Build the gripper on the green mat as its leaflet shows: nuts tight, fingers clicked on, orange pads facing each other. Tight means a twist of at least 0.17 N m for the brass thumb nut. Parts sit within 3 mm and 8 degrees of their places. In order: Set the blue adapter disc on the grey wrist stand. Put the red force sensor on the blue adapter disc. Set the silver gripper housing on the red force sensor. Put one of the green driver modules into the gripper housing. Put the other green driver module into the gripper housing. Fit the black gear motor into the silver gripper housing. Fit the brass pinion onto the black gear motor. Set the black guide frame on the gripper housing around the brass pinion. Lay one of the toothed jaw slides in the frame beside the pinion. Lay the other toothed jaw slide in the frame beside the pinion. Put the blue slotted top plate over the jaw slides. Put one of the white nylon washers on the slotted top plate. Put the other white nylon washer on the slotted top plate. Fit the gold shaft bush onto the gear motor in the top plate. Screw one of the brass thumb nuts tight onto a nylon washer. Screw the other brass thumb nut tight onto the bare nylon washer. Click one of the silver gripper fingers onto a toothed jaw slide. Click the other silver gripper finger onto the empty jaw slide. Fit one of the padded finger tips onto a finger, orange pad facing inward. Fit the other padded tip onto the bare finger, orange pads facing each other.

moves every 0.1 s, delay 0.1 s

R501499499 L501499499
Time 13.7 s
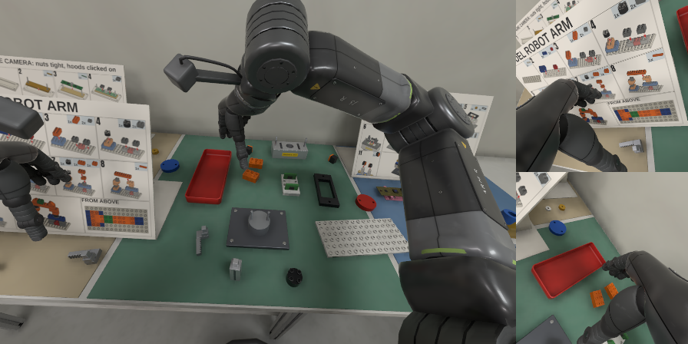C542 R491558332500600500457500590096t515488623i521606624m504606625r487607622l472604602e576534324 L422565296500600500544500410096t515512623i521394624m504394625r487393622l472396602e376540224 E474534

R501497499 L501497499
R501492498e499497499 L501492498e501500502
R501485498501500500500e499492498 L501485498501500500500e502498502
R501478497e499486496 L501479498e504493502
R501474498e499481495 L501474498e505487501
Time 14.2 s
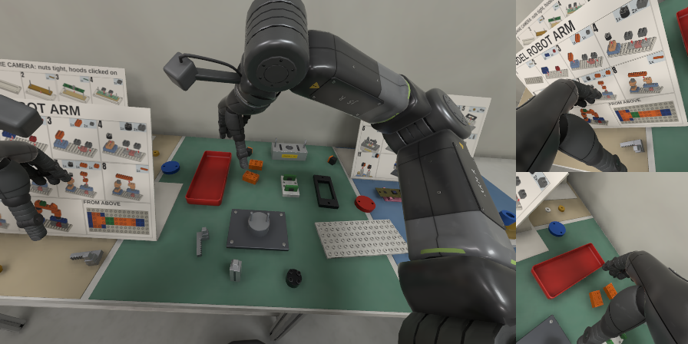C542 R491557333500600500457500590096t515488623i521606624m504606625r487607622l472604602e575535324 L421564297500600500544500410096t515512623i521394624m504394625r487393622l472396602e376542225 E474534

R500470499e499478494 L501470498e506483501
R500471499e499477494 L500471499e506482501
R500475499e501479495 L500475500e505482500
R501480500e501482495 L500480500500500501500e504485499
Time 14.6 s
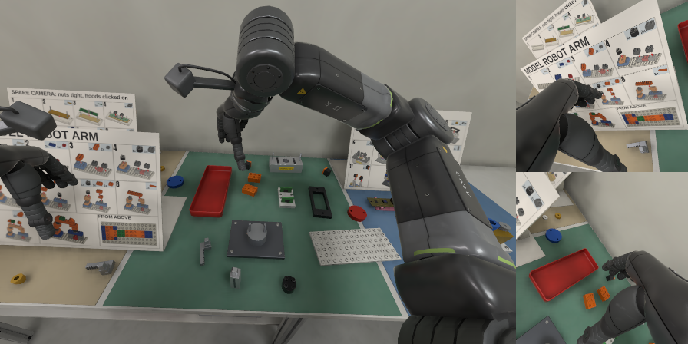C539 R488557338500600501456499590096t515488623i521606624m504606625r487607622l472604602e572538328 L419564302500600501544500410096t515512623i521394624m504394625r487393622l472396602e375547231 E474534

R501480500e501481495 L501480500e504484499
R500476499e501478495 L501476499e504481498
R500476499e501478495 L501476499e504481498
R500476499e501478496 L500476499e504482499
